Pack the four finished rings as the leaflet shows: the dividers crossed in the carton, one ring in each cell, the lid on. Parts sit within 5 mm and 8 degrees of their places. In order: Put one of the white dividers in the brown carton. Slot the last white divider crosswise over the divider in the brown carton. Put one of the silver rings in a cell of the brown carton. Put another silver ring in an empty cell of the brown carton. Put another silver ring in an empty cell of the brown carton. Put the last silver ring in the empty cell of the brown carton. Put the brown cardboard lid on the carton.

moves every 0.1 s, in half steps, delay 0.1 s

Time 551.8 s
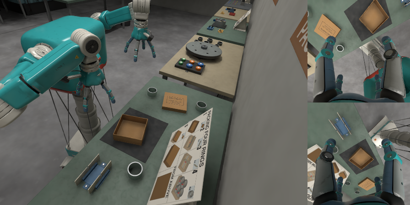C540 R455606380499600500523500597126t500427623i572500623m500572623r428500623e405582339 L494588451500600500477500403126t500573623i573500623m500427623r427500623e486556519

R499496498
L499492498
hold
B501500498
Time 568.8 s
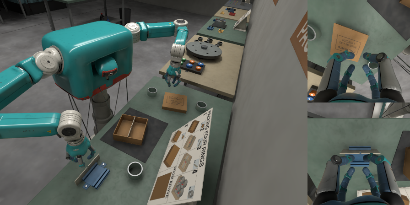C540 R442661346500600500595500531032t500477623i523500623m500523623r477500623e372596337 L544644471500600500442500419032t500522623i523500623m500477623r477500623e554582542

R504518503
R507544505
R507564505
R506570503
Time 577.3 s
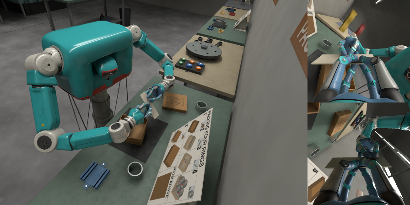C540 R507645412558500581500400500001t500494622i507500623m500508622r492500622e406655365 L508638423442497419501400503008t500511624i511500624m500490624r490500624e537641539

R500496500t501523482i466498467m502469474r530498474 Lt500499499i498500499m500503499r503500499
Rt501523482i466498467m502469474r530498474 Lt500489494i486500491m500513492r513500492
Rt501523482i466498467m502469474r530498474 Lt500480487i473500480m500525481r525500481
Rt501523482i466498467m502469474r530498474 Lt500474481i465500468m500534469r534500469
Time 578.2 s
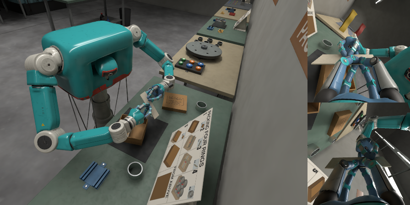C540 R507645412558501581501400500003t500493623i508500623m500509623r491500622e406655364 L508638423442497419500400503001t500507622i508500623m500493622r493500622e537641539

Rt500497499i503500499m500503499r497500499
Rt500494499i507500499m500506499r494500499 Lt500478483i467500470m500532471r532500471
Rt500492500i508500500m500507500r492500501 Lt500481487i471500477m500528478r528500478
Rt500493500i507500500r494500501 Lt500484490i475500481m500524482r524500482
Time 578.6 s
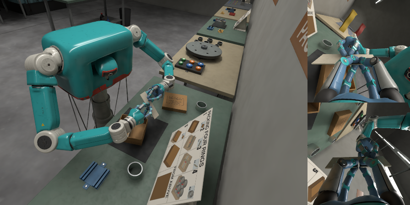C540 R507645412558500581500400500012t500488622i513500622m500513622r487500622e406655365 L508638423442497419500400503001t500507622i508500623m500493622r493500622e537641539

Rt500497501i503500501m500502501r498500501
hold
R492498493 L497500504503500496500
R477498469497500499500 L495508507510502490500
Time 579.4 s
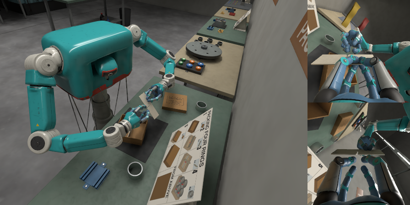C540 R503645405558502581501400502020t500483623i517500623m500517623r483500623e401653362 L507640425441506420494400496002t500508622i508500623m500493622r493500622e540638540

R488498477482500505500t500485500i515500500m500515500r485500500 L486506494514502483500
R482500462468500508500t500478500i522500500m500523500r478500500 L478512489522506477500
R481504456464498508500t500476500i525500500m500525500r474500500 L475514486525506475500
R486504457465496510500r481500500 L475514486527506474500
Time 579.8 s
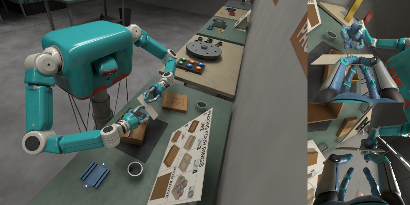C540 R500646400558517580504402518054t500465624i532500624m500533623r468500623e398646354 L504643423440522423482403485001t500508622i508500623m500493622r493500622e547627534

R489506458465496510500e500444454 L475512486526506472500
R492510456465496510500 L475512486526506472500
R495512457465496510500m500502500 L473514487527508474500
R498512458465494510500 L473514487527508474500
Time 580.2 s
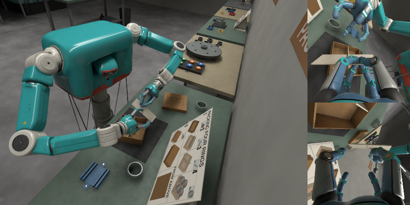C540 R498649390553541574510410543080t500453623i546500623m500546623r453500623e399635346 L499647420444548432463413469001t500508622i508500623m500493622r493500622e554607521

R500512457465492512500m500501500 L475514486526506472500
R500512457465492512500 L474512485526506472500
R497512456465492512500 L474514485527506474500
R498512458465492512500 L472514486527504474500
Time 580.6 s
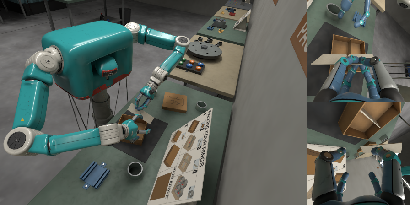C540 R498653380545563563514425565081t500453623i547500623m500547623r453500623e403626341 L494652417452570447445429455001t500508622i508500623m500493622r493500622e554596504

R498512458465492512500 L472514486526506472500
R500512457465490512500 L472514486526506472500
R498512458466490514500 L472512486524506473500
R498512458467490515500 L472514486524506473500
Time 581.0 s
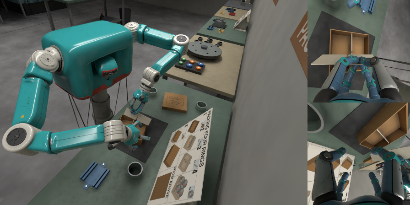C540 R498656370535581548515445582081t500453623i547500623m500547623r453500623e409619339 L489656414466587464432451446001t500508622i508500623m500493622r493500622e547589487

R498512458467488515500 L474514485525506475500
R501512459467488515500 L472514486527506474500
R501514459467488515500 L472516486526506472500
R499514460468488517500 L471516484524506473500
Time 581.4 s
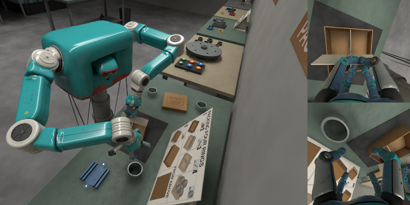C540 R497660360521593529512468594081t500453623i547500623m500547623r453500623e415614339 L484660411483597483422476442001t500508622i508500623m500493622r493500622e535585470

R498514458469488519500 L471516484524506473500
R498512458471488518500 L475512488522506477500
R499514460471486518500
R500510466475488516500 L496498500503500496500
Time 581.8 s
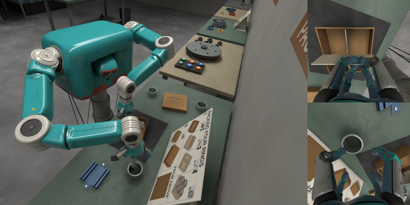C540 R497664350506599509505491599081t500453623i547500623m500547623r453500623e423610340 L479664408499600500417500444001t500508622i508500623m500493622r493500622e523584459

R500504484
hold
R497496499498500501500
R498496501
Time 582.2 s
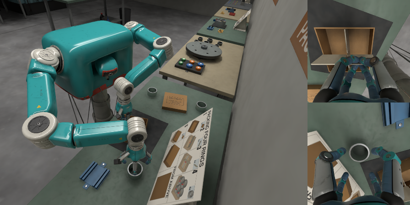C540 R497666347501600501501499600081t500453623i547500623m500547623r453500623e425609340 L479664408500600500418500443001t500508622i508500623m500493622r493500622e523584459

hold
hold
hold
L502498504501500502500
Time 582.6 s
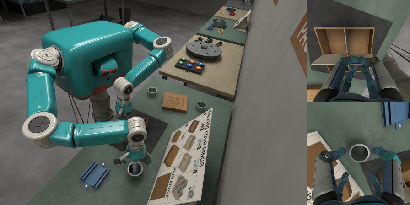C540 R497666347500600500501500600081t500453623i547500623m500547623r453500623e425609340 L479664408500600500418500443001t500508622i508500623m500493622r493500622e523584459

L506500506502500504500
L507502505503500505500
L505504504
L503506501501500502500i474501481m501524482r524501482
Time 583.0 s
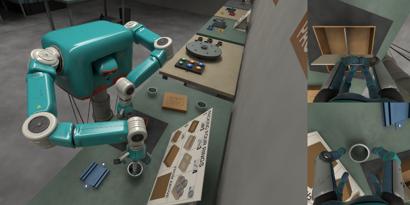C540 R497666347500600500501500600081t500453623i547500623m500547623r453500623e425609340 L480665409497600502418498443001t500508622i508500623m500493622r493500622e524586460

L500506500i474501481m501524482r524501482
L501504502i474501481m501524482r524501482
L503504501i474501481m501524482r524501482
L500504500499500498500i474501481m501524482r524501482
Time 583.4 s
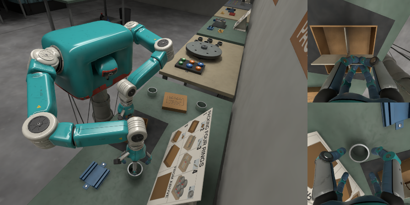C540 R497666347500600500501500600081t500453623i547500623m500547623r453500623e425609340 L481667409496600502418498443002t500508622i508500623m500493622r493500622e524587461

L496506502498500496500i475501481m501524482r524501482
L495506503497500495500i474501481m501524482r524501482
L494506501499500494500i474501481m501524482r524501482
L496508500i474501481m501524482r524501482
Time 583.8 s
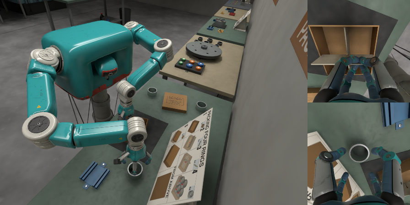C540 R497666347500600500501500600081t500453623i547500623m500547623r453500623e425609340 L481669409499600501418500443002t500508622i508500623m500493622r493500622e523587459

L498508501i474501481m501524482r524501482
L501508502i474501481m501524482r524501482
L501508502i474501481m501524482r524501482
L498504501i474501481m501524482r524501482
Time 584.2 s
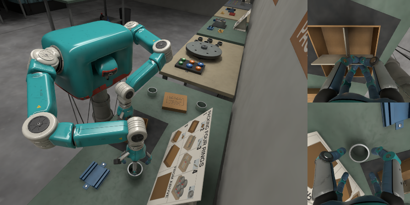C540 R497666347500600500501500600081t500453623i547500623m500547623r453500623e425609340 L481671409500600501418501443002t500508622i508500623m500493622r493500622e523589459

Li474501481m501524482r524501482
Li474501481m501524482r524501482
Li474501481m502524482r524502482
Li474502481m502524482r524502482
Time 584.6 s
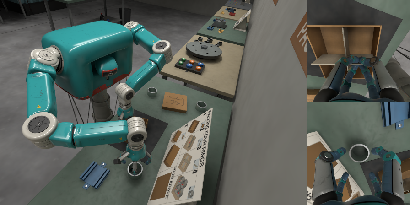C540 R497666347500600500501500600081t500453623i547500623m500547623r453500623e425609340 L480672409500600501418501443002t500508622i508500623m500493622r493500622e522589459

L498498501i474502481m502524482r524502482
L499500503499502498500i474502481m502524482r524502482
L499502503i474502481m502524482r524502482
L498502501i474502481m502524482r524502482
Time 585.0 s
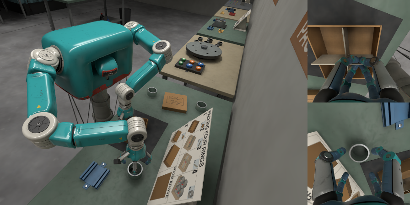C540 R497666347500600500501500600081t500453623i547500623m500547623r453500623e425609340 L481672409501600501417501444002t500508622i508500623m500493622r493500622e522589459

L498502501i474502481m502524482r524502482
L498502501i474502481m502524482r524502482
L498502501i474502481m502524482r524502482
L498502501i474502481m502524482r524502482
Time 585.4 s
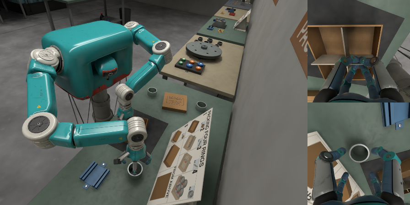C540 R497666347500600500501500600081t500453623i547500623m500547623r453500623e425609340 L480673409501600501417501444002t500508622i508500623m500493622r493500622e522590459

L498504501i474502481m502524482r524502482
L498506501i474502481m502524482r524502482
L499508503i474502481m502524482r524502482
L501508502i474502481m502524482r524502482
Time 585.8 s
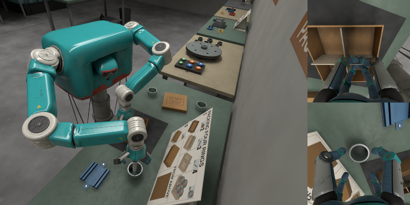C540 R497666347500600500501500600081t500453623i547500623m500547623r453500623e425609340 L480675409501600501417501444002t500508622i508500623m500493622r493500622e522591459

L500508500i474502481m502524482r524502482
L498506501i474502481m502524482r524502482
L498506501i474502481m502524482r524502482
Li474502481m502524482r524502482
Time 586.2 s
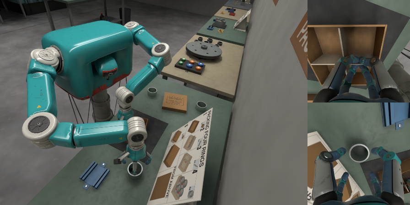C540 R497666347500600500501500600081t500453623i547500623m500547623r453500623e425609340 L480678409501600501417501444002t500508622i508500623m500493622r493500622e521593459

Lt501484489i474502481m502524482r524502482
Lt501482488i473502479m502525481r525502481
Lt501484489i474502481m502524482r524502482
Lt501484489i474502481m502524482r524502482
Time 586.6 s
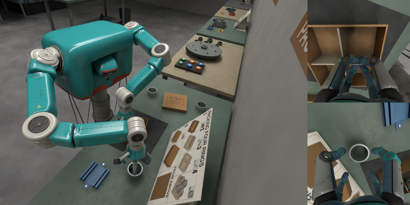C540 R497666347500600500501500600081t500453623i547500623m500547623r453500623e425609340 L480678409501600501417501444001t500508622i508500623m500493622r493500622e521593458

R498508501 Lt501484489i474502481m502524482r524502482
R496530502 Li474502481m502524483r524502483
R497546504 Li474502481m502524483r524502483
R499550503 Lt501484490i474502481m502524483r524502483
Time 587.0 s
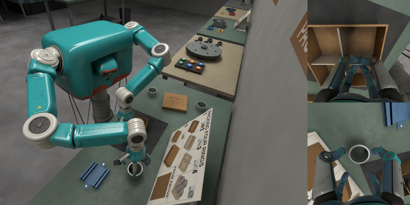C540 R496670347500600500501500600081t500453623i547500623m500547623r453500623e425612341 L481678409501600501417501444001t500508622i508500623m500493622r493500622e521593459

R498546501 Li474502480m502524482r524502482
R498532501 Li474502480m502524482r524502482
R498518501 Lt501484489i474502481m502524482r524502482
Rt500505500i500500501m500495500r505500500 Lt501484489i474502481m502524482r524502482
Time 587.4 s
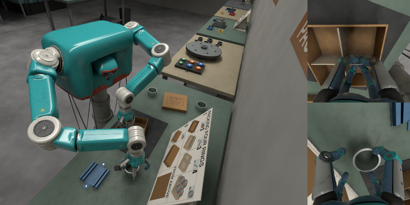C540 R496678347500600500501500600081t500453623i549500622m500547623r453500623e426615343 L480678409501600501417501444002t500508622i508500623m500493622r493500622e521593459

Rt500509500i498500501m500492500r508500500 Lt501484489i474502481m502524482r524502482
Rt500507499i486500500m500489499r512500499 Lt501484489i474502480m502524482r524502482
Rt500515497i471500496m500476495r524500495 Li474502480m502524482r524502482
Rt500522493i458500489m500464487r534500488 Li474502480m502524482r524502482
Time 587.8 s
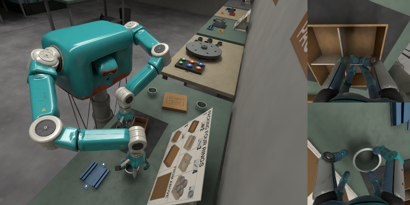C540 R496678347499600500501500600068t500461623i549500622m500542623r462500623e426615343 L480678409501600501417501444001t500508622i508500623m500493622r493500622e521593459

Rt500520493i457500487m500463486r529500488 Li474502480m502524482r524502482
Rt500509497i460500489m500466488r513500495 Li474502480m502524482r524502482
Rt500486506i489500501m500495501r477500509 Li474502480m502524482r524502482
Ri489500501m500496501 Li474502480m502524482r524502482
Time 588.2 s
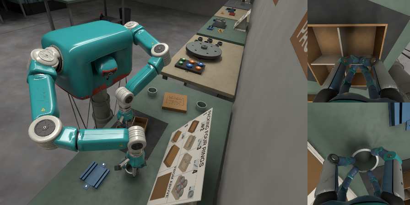C540 R496678348499600501501499600042t500480617i541500622m500536622r490500613e426616343 L480678410501600501417501444001t500508622i508500623m500493622r493500622e521593459

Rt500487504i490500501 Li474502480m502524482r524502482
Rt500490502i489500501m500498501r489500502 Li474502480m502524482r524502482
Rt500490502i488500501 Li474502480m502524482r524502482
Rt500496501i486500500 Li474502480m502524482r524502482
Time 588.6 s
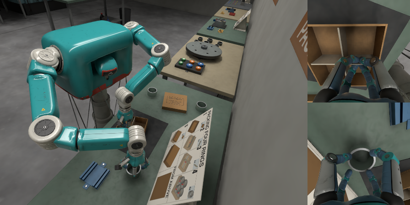C540 R496678348499600500501500600057t500465623i541500623m500536623r465500623e426615343 L480678410501600501417501444001t500508622i508500623m500493622r493500622e521593459

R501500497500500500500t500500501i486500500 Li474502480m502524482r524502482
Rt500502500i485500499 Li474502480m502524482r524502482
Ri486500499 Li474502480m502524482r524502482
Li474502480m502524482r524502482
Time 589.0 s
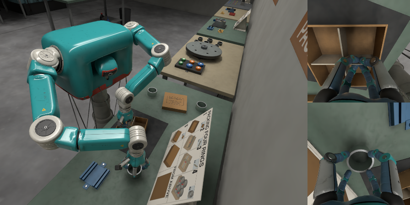C540 R496678347498600501501499600059t500464624i536500624m500536624r464500623e426615343 L480678409501600501417501444001t500508622i508500623m500493622r493500622e521593459

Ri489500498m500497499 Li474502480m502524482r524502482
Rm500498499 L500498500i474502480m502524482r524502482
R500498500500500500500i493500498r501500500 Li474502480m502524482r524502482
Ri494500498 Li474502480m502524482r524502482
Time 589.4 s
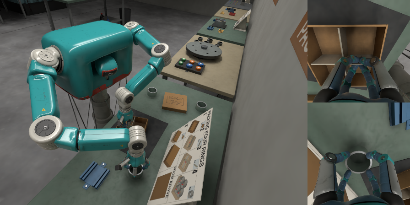C540 R496678347498600500501500600058t500464623i532500624m500535623r463500623e426615343 L480678409501600501417501444001t500508622i508500623m500493622r493500622e521593459

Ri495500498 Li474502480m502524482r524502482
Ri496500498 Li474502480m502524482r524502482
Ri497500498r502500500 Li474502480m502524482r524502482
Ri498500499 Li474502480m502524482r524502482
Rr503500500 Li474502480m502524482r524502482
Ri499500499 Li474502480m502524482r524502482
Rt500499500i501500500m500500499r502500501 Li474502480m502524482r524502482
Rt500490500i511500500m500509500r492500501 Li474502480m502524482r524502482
